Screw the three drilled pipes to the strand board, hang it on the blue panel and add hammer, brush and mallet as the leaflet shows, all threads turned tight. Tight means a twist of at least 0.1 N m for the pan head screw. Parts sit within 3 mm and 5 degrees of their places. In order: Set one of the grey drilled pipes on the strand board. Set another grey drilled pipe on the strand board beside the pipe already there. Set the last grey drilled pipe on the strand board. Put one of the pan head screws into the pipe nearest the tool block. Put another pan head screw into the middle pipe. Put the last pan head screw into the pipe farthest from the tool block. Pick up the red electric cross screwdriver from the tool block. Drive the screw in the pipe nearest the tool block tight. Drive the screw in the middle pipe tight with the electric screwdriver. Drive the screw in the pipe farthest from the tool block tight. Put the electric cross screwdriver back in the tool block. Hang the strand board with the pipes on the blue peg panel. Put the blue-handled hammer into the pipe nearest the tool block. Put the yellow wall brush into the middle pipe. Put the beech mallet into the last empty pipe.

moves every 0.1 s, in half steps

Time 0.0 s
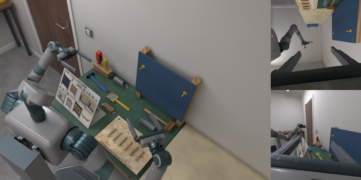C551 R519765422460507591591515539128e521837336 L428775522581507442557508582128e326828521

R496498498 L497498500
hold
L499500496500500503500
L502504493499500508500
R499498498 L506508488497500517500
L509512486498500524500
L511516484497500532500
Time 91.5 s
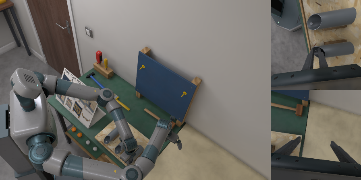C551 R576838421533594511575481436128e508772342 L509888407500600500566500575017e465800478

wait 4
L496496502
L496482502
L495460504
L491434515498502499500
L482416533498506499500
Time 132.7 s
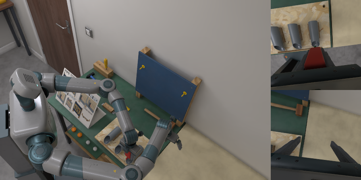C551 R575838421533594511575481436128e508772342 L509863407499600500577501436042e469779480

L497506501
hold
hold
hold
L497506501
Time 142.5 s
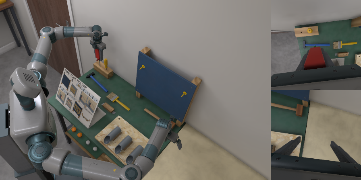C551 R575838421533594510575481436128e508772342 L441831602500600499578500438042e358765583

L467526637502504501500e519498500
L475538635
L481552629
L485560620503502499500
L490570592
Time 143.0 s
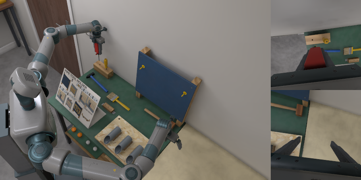C551 R575838421533594510575481436128e508772342 L437840628500600498577499436042e363766583

L494574562
L497570531
L500558512
L500536500
hold
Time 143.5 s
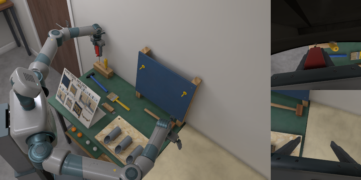C551 R575838421533594510575481436128e508772342 L436853634500600500577500436042e369770583

hold
hold
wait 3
L500494496
L501492491
hold
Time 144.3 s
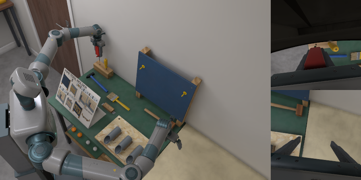C551 R575838421533594510575481436128e508772342 L437853634500600500577500436042e369770583

hold
hold
hold
L498510496503502499500
L498528496
L498544496
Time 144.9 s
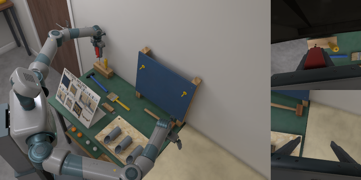C551 R575838421533594510575481436128e508772342 L437856633500600501576500435042e368771583

L498550496
L498554496
L498554496
L498552496
L499546497
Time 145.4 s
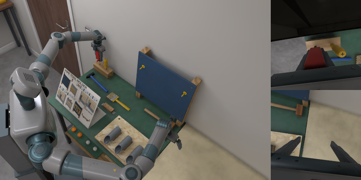C551 R575838421533594510575481436128e508772342 L437867633500600501576500435042e370775583

L499540497
L499532497
L498518496
hold
L498498496
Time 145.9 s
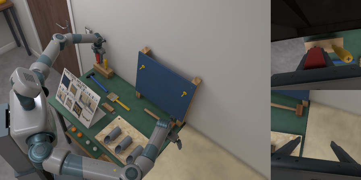C551 R575838421533594510575481436128e508772342 L437873633500600501576500435042e372778582

hold
hold
R498498496500500500460 L499496497500500500528
R498498496500500500460
R498498496500500500469
hold
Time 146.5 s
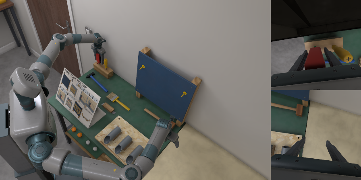C551 R575838421533594510575481436084e508772342 L437873633500600501576500435070e372778582

L498498496
hold
R490506501498500503500
R474518505491502511500
R449536511481504523500 L498486496
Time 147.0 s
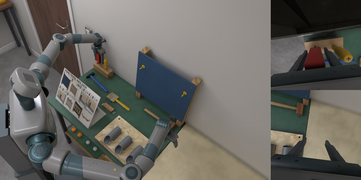C551 R573840422530595508575482436080e508772343 L436873633500600501576500435070e372778582

R424554516473504535500 L499468497
R403568524464506546500 L499442497
R386580528458506552500 L499416497
R375584531455508557500 L498392496e488456504
R371584530451508559500 L498372496
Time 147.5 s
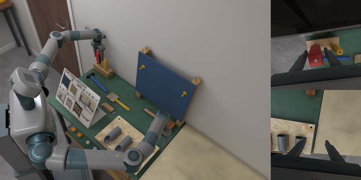C551 R554854427498598483577491436080e510776364 L437860633500600501576500435070e369774583

R374578528454508559500 L500362488502496501500
R384570527457506554500 L501358479502490504500
R401556523465506544500 L508376453504478505500
R422544520472504534500 L517404419508460510500
R444530510481504523500 L525436391510444514500
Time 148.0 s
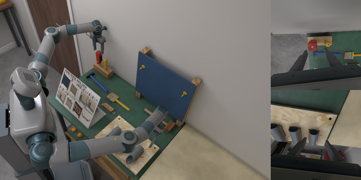C551 R534867433466585460575499434080e503788395 L438836626497600504584504446070e364765583

R466516505 L531462371513434517500
L535480364513430517500
L538492359513428517500e561488496
L538504359513428517500
R498498496500498500500 L539514357513428517500
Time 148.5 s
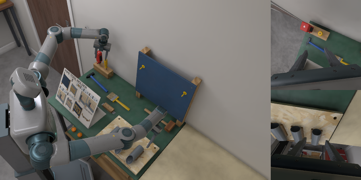C551 R532869433462582457575500434080e500791402 L445833600483598509598518492070e370763583

L540520360513428517500
L540524360513428517500
R498498496500500500500 L540524360513428517500
L540526360514428516500e610506474
L541526358514428516500
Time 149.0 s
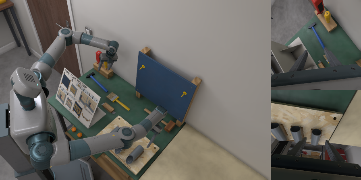C551 R532869433462582457575500434080e500791402 L453839573468594506587527540070e389763580

L541528358514428516500
L541528358513428517500
L542530359513428517500
R495496497 L542532359513428517500
L544534360514428516500e599522451
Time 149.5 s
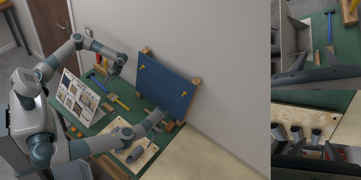C551 R532869433462582457575500434080e500791402 L462845546456590496554530579070e409767573

L542536359514428516500e596526447
L544536360516428517500
L544538360516428517500
L546538361514428516500
L548538362514430516500
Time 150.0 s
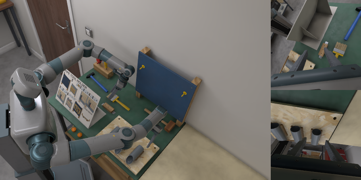C551 R532868433462582457575500434080e500791402 L471853519451585482507524597070e426772563

L549538361514428516500
L549540361514428516500
L549540361514428516500
L550540362514428516500e556534440
L550540362514430516500e555530438
